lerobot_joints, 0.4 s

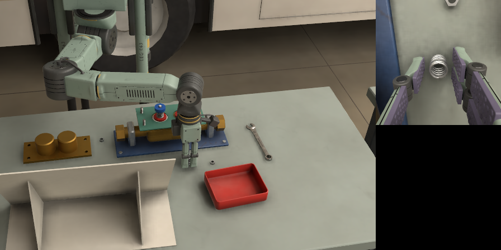R joints 14 101 -84 96 -78 94 -18, 658 296 25, 0 0 -100, 98 18 0, 34. Torso joints 604. Base. Camera 1814 242 1130, -76 3 -65, 2 100 3
{"j1.pos": 14.5, "j2.pos": 101.3, "j3.pos": -84.3, "j4.pos": 95.7, "j5.pos": -78.1, "j6.pos": 94.3, "j7.pos": -17.9, "grip.pos": 29, "t1.pos": 603.6, "forward.pos": 0.0, "left.pos": 0.0, "turn_left.pos": 0.0}

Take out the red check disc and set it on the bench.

{"j1.pos": 14.2, "j2.pos": 102.7, "j3.pos": -83.0, "j4.pos": 94.8, "j5.pos": -76.6, "j6.pos": 95.7, "j7.pos": -18.1, "grip.pos": 29, "t1.pos": 603.6, "forward.pos": -0.1, "left.pos": -0.2, "turn_left.pos": 0.0}
